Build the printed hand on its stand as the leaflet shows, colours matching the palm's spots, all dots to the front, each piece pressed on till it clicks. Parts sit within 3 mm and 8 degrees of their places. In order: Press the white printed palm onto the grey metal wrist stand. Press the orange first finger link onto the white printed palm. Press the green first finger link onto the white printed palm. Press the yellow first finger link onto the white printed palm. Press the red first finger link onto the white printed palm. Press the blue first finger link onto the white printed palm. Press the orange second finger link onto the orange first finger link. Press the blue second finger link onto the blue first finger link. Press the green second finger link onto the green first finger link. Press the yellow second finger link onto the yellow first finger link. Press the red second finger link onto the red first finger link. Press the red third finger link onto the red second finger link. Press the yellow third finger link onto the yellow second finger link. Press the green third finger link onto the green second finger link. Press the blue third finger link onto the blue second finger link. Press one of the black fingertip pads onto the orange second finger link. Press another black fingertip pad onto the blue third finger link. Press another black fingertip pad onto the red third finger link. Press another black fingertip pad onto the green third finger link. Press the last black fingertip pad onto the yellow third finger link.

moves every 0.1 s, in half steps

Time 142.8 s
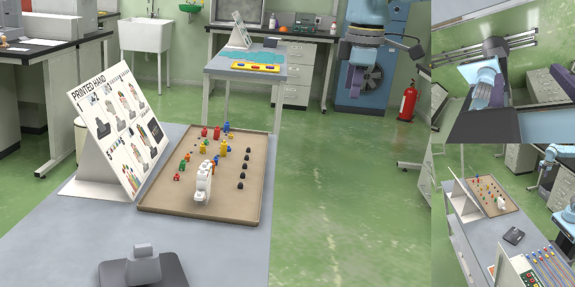C522 R572549447499600500517500598072e629495389

hold
R500494500
R500480500e500482500
R500464500e500464500
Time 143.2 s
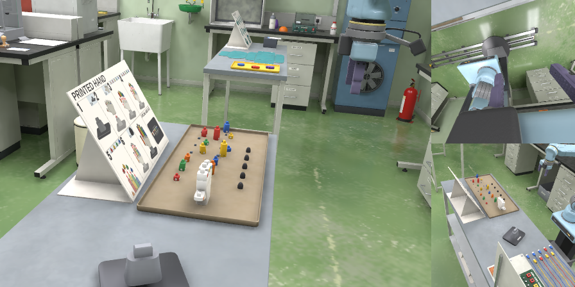C522 R572545447499600500517500598072e629494389

R500454500e500456500
R500454500e500458500
R500460500e500460500
R500470500e500460500
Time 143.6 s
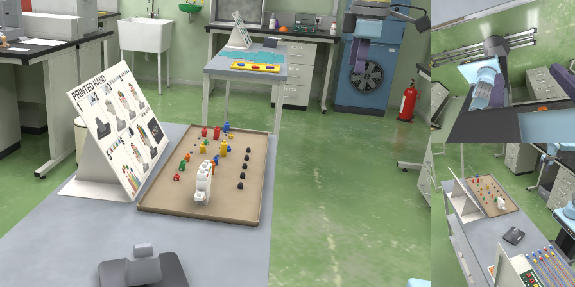C522 R572536447499600500517500598072e629485389

hold
hold
hold
hold
hold
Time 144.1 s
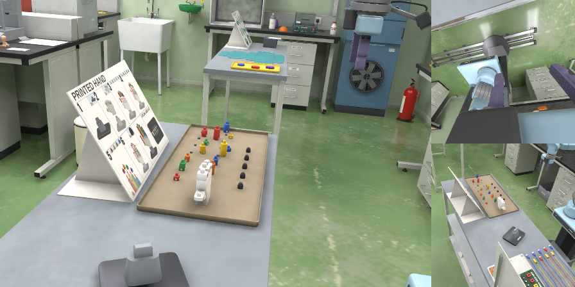C522 R572535447499600500517500598072e629482389

R488500507500500500466
R474506516
R452532530500492500500
R434558539500482500500
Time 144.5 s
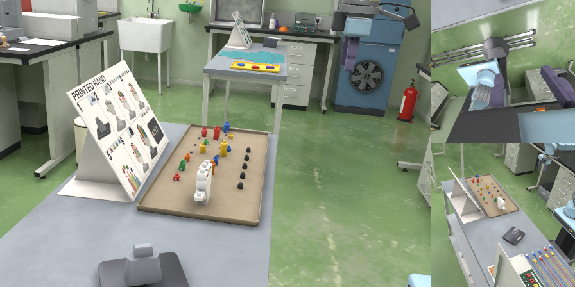C522 R567538451499600500515500599052e624482394

R425574543500466500500
R425582543500450500500
R427584542500442500500
R425586543501438502500
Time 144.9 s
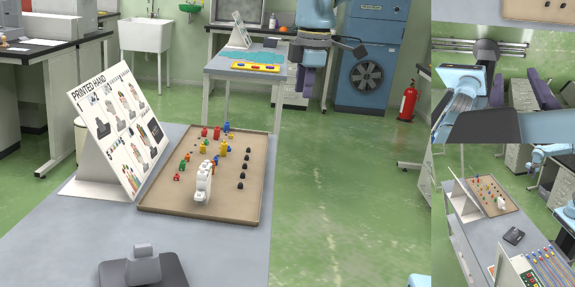C522 R550555460500600500481500598038e609486409

R423586544501436502500
R423584544501436502500
R423584544498434501500
R424584546498434501500
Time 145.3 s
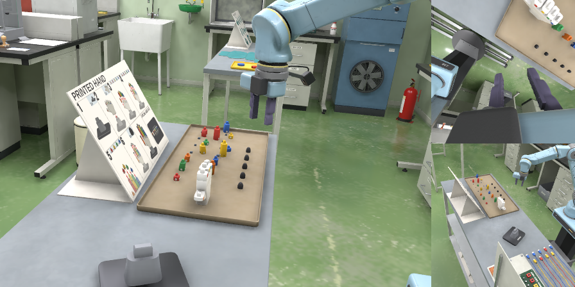C522 R533574470500600500437501578038e594496425

R422582547501434502500
R423578544501436502500
R424574546501436502500
R426566545501440502500
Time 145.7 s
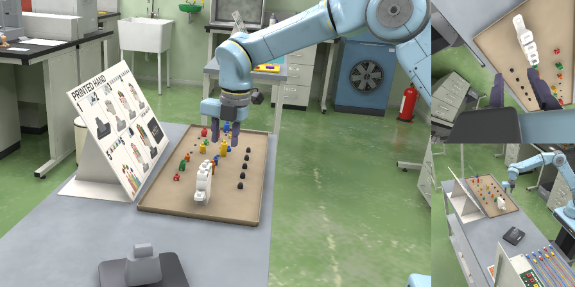C522 R516591480501600500408501539038e580512440

R443546534501456502500
R462528523501472502500
R483510512501486502500
hold
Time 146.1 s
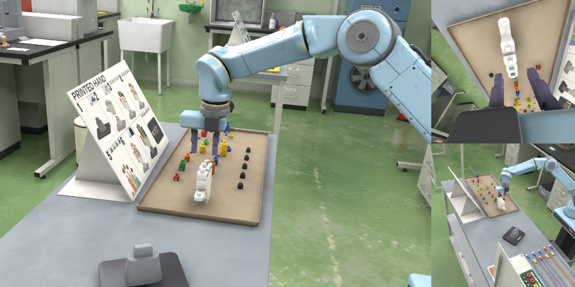C522 R507598486500600500401500516038e573522445

hold
R500500500500500500500
hold
R500502500
R501514502
R502528504
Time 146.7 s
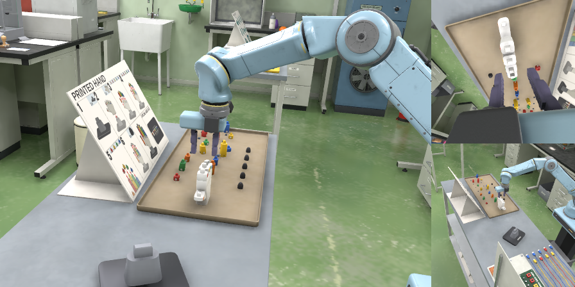C522 R507599486500600500401500515038e573523446

R502540504
R503544501
R502546499
R500544500
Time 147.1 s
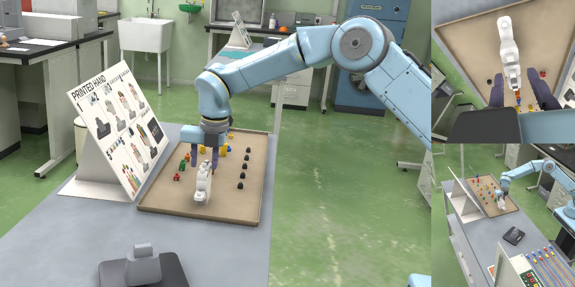C522 R508609486500600500401500515038e571526448

R498538501
R497534499
R497522499
R496506500
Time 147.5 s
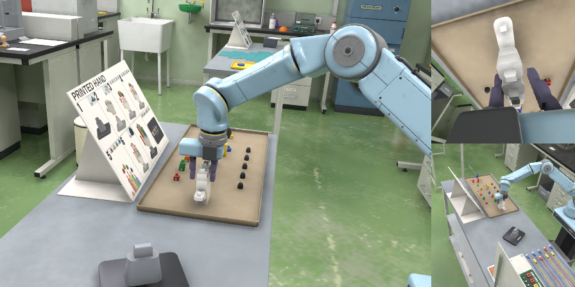C522 R507616486500600500401500515038e570530449

R496500502
R498500501500500500462
hold
R500500500
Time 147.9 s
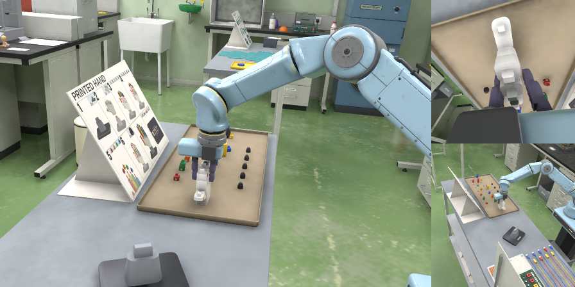C522 R507616487500600500401500515024e569530449

hold
hold
hold
R500498500
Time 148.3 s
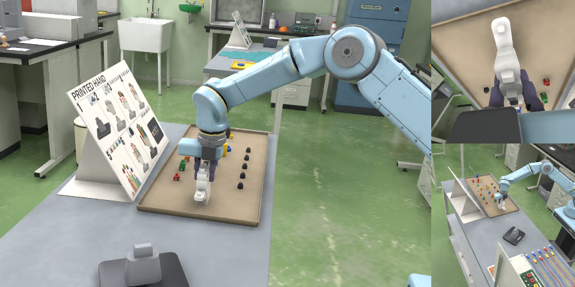C522 R507616487500600500401500515024e569530449

R500490500
R498480494500502500500
R487464464500512500500
R476452430500522500500
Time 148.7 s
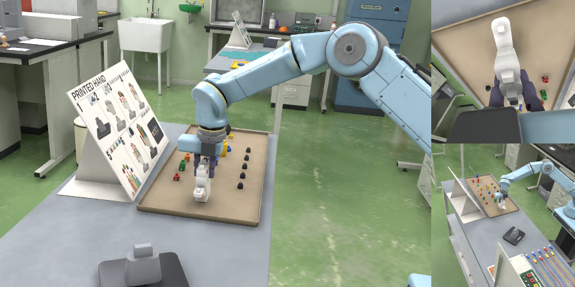C522 R506611484500600500402500520024e570527447

R468448405500534500500
R465452400500542500500
R465456393499546498500
R464458391499550498500
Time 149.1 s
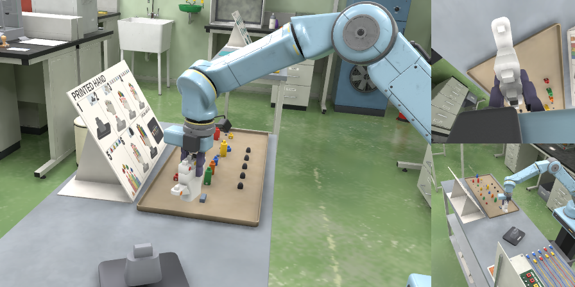C522 R498601462500600500412500548024e566518432

R464462391502550499500
R463466390502550499500
R463468390500550500500
R463472390500550500500
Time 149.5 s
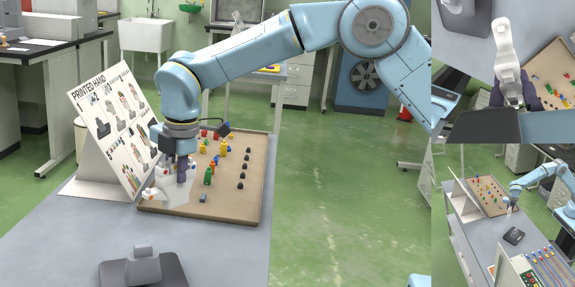C522 R490593437500600500437500578024e563513416

R464478391500548500500
R465484400500544500500
R475490426500532500500
R486496452500520500500
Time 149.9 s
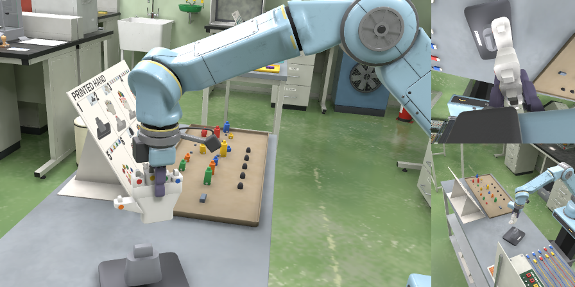C522 R483589416500600500465500594024e559513404

R493498479500510500500
hold
hold
hold
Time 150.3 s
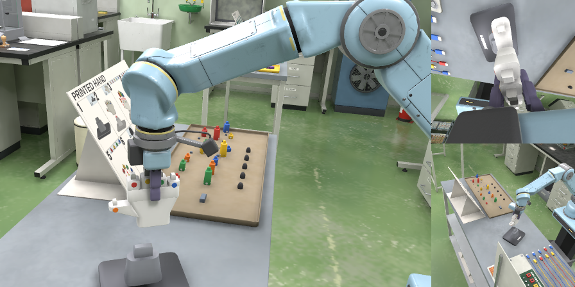C522 R482589413500600500469500595024e558513402

R491512480
R483524460
R483522460
R489514474499500503500
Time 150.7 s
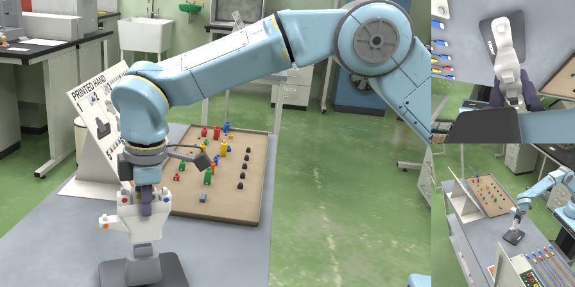C522 R479593406500600500469500595024e555516399

R496508491
R498508496
R499506498
R502506499
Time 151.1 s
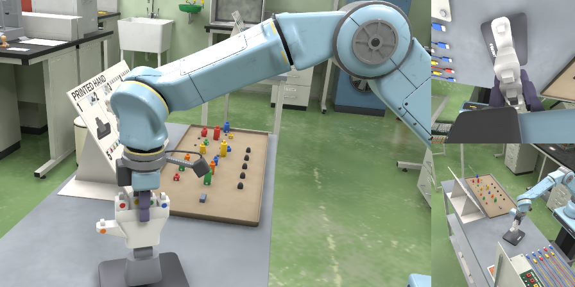C522 R478595405499600500469500595024e555517399

R502506499
R500506500
R500508500
R500512500
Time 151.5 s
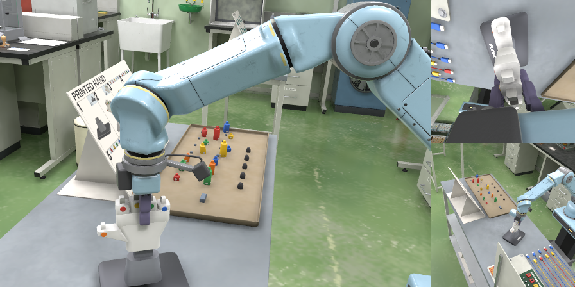C522 R479597405499600499469500595024e554517399

R500518500
R500524500
R500526500
R500526500
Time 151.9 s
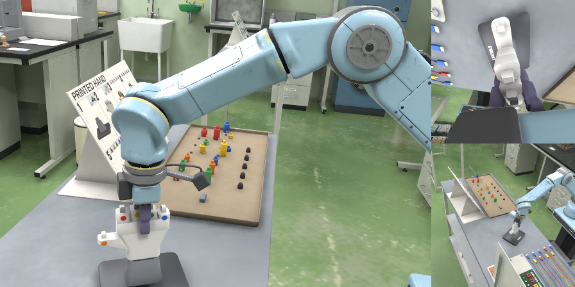C522 R479601405499600500469500595024e553518399

R500528500
R500534500
R500534500499500498500
R500532500
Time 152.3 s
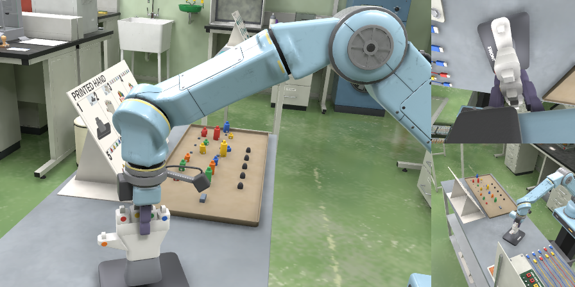C522 R479601405498600500469499595024e553518399

R500514500
R500498500
R500494500
hold
hold
